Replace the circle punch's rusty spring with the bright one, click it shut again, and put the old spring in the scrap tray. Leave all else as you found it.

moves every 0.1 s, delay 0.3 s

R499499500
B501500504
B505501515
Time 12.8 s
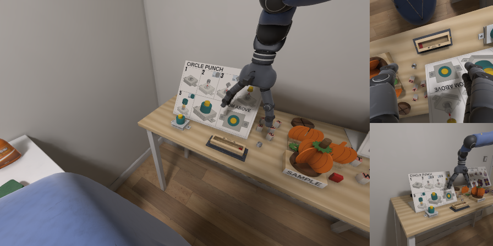C539 R557572363500600500434500576152t500408677i515590678m485590678e614464270

B511502530
B515503543
B518504554
B522504562
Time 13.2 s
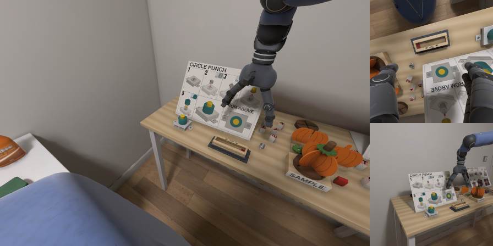C539 R558572363499600500434499576152t500408677i515590678m485590678e615464269

B524505569
B524505571
B524505569
B523505566
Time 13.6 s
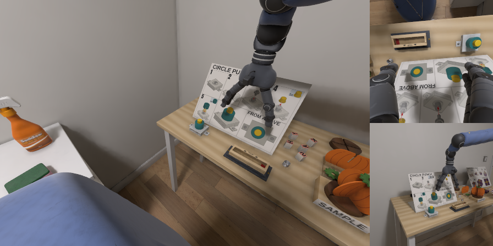C539 R557572363499600500434500576152t500408677i515590678m485590678e615464266

B520504557
B516503546
B512502533
B507501520
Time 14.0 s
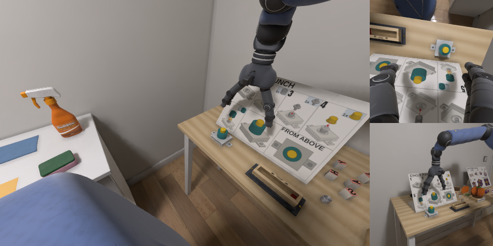C539 R557572362500600500434500575152t500408677i515590678m485590678e614464266

R499499499
hold
hold
hold
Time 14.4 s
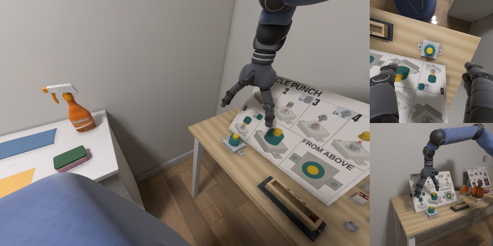C539 R557572362500600500434500575152t500408677i515590678m485590678e614464269

hold
hold
hold
R497501497500501500500t500503500i500497500m500497500
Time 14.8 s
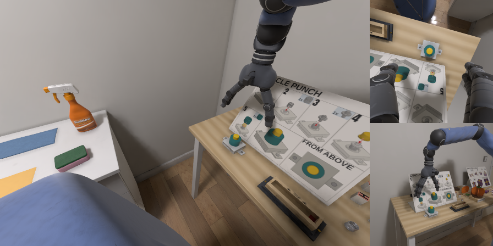C539 R557572363500600500434500575152t500408677i515590678m485590678e614464270

R496504495500502500500t500512500i500489500m500489500
R495506494500503500500i500488500m500488500
R494508493500503500500t500510499i500489499m500489499
R493510491500503500500t500508499i500490499m500490499
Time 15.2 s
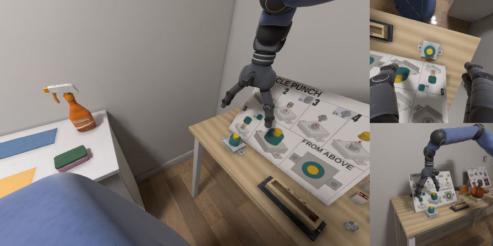C539 R557573362499600500435500576152t500410677i515588678m485588678e615464270

R493512491500503499500t500507500i500489500m500489500
R494513492500502499500t500506500i500488500m500488500
R494514493500502500500t500506500i500488500m500488500
R495515494500503500500t500507500i500488500m500488500
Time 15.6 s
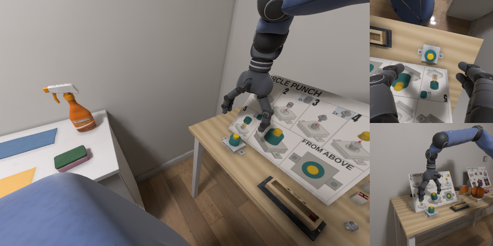C539 R555577358500600500439500579125t500424676i515572678m485572678e617467270

R497515496500503500500t500508500i500488500m500488500
R497513497500502500500t500509500i500488500m500488500e504507504
R498511498500502500500t500509500i500488500m500488500e503506503
R498510499500503500500t500509500i500488500m500488500e503507504
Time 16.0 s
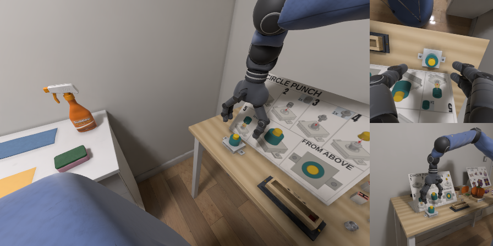C539 R553584355500600500442500581103t500432677i515558678m485558678e619470272

R499509500500503500500t500509500i500495500m500495500
R499504500t500509500i500495500m500495500
Rt500511500i500497500m500497500
Rt500512500i500497500m500497500
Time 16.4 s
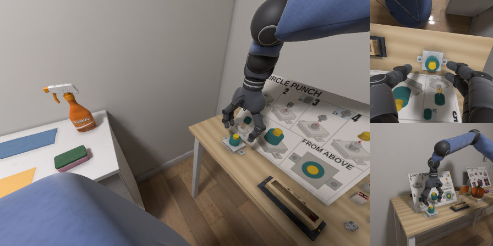C539 R553589355500600500445500584078t500443677i515544678m485544678e621473274

Rt500507499i500493499m500493499
Rt500502500i500499500m500499500
Rt500506499i500495499m500495499
R498499501t500501500i500502500m500502500
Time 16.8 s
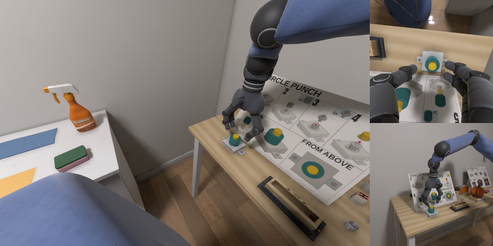C539 R553590355500600500446500584061t500456677i515540678m485540678e621474274

Rt500501500
R498499500i500503501m500503501
hold
hold
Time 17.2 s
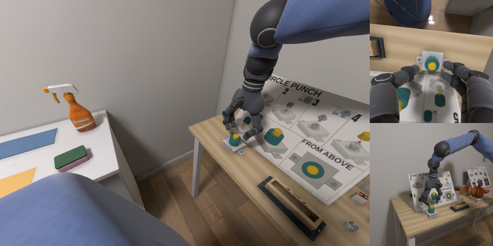C539 R553590355500600500446500584055t500460676i515537677m485537677e621474274

R500508501
R501518501
R501524501
R500523500
R499518500
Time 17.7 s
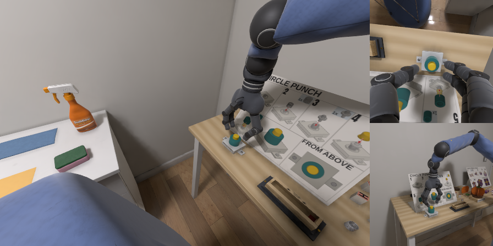C539 R553591355500600500446500584058t500459676i515540678m485540678e621475275

R498512499
Re500502501
R499500500
hold
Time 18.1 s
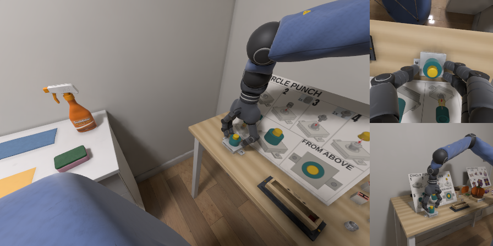C539 R553601355500600500446500584058t500459676i515540678m485540678e623481278

hold
Rt500504501i500495500m500495500
Rt500511501i500488500m500488500
Rt500512500i500488500m500488500
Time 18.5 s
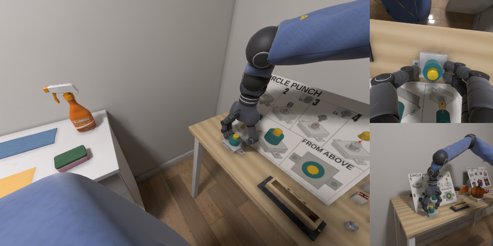C539 R553602355500600500446500584058t500459676i515540678m485540678e623481279

Rt500504499i500497499m500497499
Rt500511496i500492497m500491497
Rt500521492i500485495m500483494
Rt500527489i500479493m500477493
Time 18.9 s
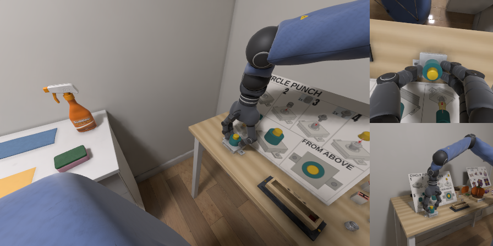C539 R553602355500600500446500584039t500469677i515530678m485531679e623481278

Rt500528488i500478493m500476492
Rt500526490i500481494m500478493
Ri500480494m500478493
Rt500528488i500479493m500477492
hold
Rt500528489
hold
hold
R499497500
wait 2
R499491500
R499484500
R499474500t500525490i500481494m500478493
